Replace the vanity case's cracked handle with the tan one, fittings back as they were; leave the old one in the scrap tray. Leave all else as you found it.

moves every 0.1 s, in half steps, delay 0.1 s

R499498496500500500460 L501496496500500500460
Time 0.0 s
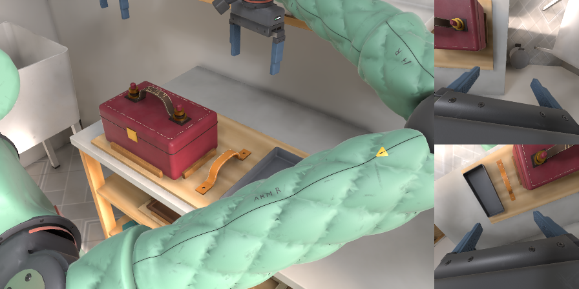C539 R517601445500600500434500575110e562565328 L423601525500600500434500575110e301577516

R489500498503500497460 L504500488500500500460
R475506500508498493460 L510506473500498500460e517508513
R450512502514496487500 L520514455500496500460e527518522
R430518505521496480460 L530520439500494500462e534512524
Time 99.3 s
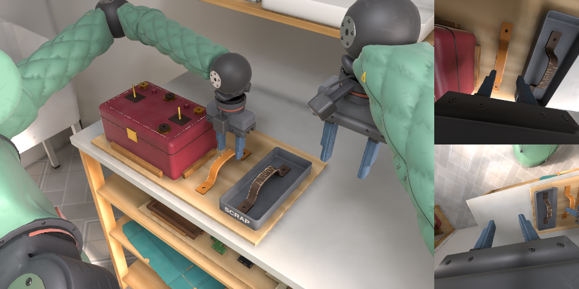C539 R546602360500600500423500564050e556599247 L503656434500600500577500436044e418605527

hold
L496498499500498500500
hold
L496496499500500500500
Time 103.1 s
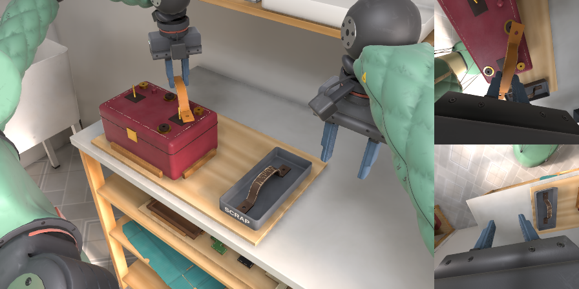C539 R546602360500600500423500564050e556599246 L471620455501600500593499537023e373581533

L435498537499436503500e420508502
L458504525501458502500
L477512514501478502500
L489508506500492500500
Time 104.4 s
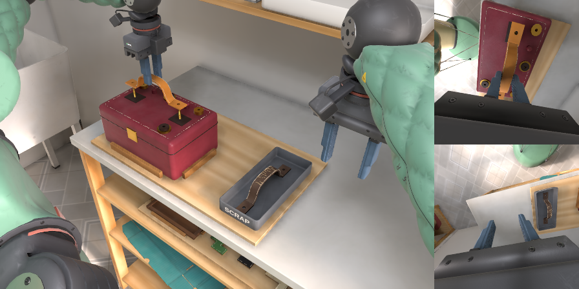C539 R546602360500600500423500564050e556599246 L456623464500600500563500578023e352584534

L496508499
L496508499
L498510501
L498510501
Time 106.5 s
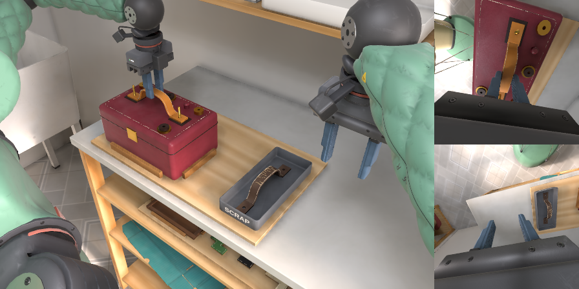C539 R546602360500600500423500564050e556599246 L456633464500600500563500578023e352587535

hold
L496498499500500500517
hold
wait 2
L498496501
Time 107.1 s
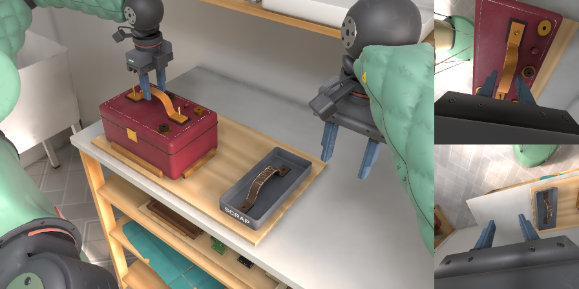C539 R546602360500600500423500564050e556599246 L456633464500600500563500578040e352587535

L499484503
L499470504500500500505
L508472516
L516482533
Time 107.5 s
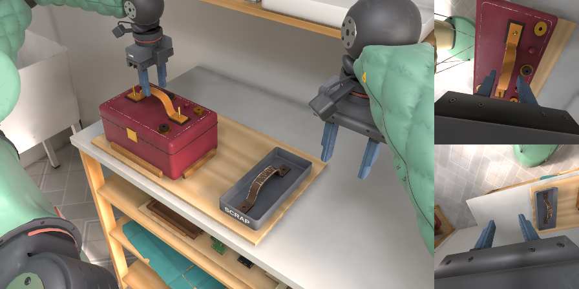C539 R546602360500600500423500564050e556599246 L456629465500600500563500578045e352587535

L523494547
L527500552
L520514540e508512504
L510530522e506514504
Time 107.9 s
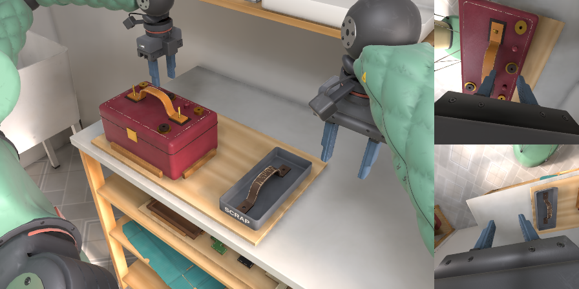C539 R546602361500600500423500564050e556599246 L462628475500600500563501578045e353588535

L503538508e505520507
L499538503e506520506
L496524501
L498510501
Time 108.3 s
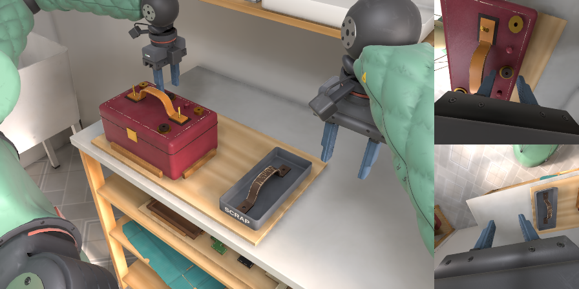C539 R546602360500600500423500564050e556599246 L463636476500600500563500578045e353591536

L497500499
hold
hold
hold
L498510501
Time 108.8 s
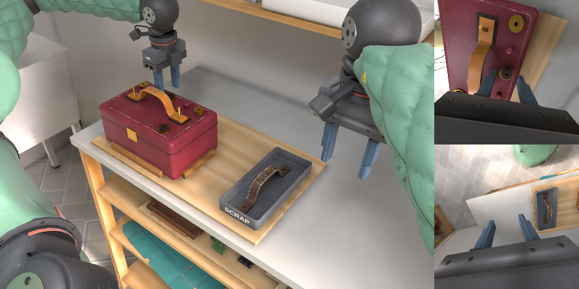C539 R546602360500600500423500564050e556599246 L463637476500600500563500578045e353592536

L500522500
L499526498
L499520498
L498510501
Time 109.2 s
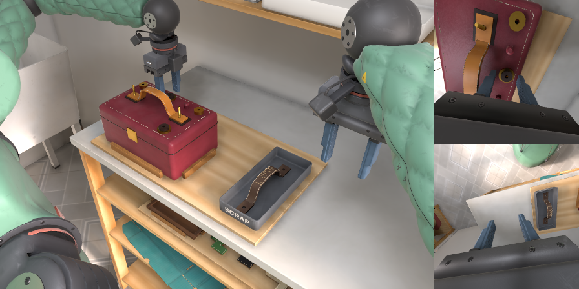C539 R546602360500600500423500564050e556599246 L464641476500600500563500578045e353594537

hold
hold
L497498499500498500460
L497498499500498500460
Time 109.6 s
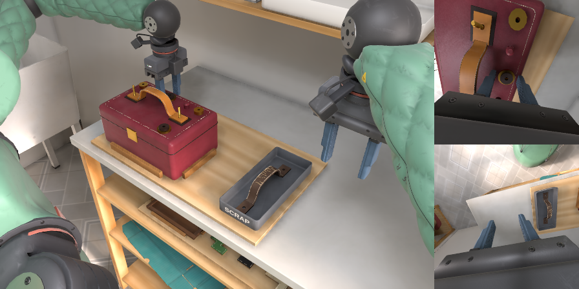C539 R546602360500600500423500564050e556599246 L464643476500600500563500578045e353594537

L497498499500500500460
L496498501500500500490
L496498501500500500490
L498498501499500498490
L497498499
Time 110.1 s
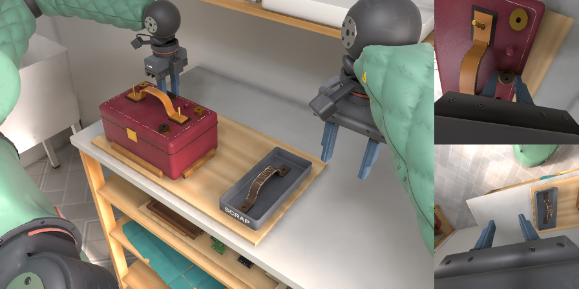C539 R546602360500600500423500564050e556599246 L464643476499600500562500578033e354594537

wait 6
L497500499
hold
hold
L497480499500500500500
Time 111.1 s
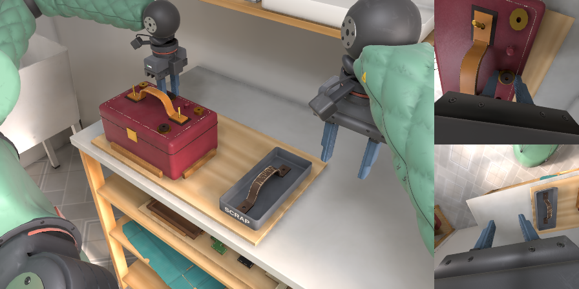C539 R546602360500600500423500564050e556599246 L464643476500600500563500578033e353595537

L497460499
L494444500e502476493
L488442502e495472491
L471454502e479486495
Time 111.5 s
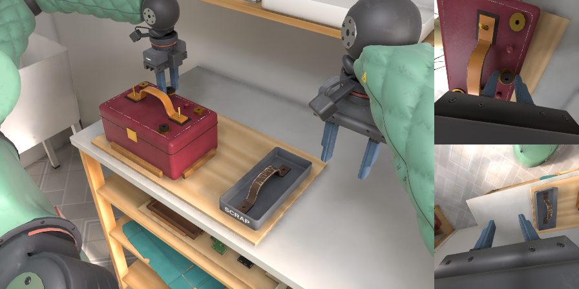C539 R546602360500600500423500564050e556599246 L463636476500600500563500578033e353592536

L452474502
L432490505
L421496504
L421498504
